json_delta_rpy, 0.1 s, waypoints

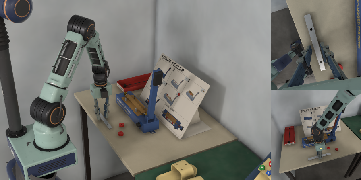R 383 254 830, 0 1 -100, 100 -7 0, 30. Camera -348 -1347 1979, 44 75 -50, 87 -50 0

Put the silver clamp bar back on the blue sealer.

{"arm": {"position": {"x": 0.0, "y": 0.0, "z": -5.0}, "rotation": {"roll": -0.3, "pitch": -0.5, "yaw": 0.1}}}
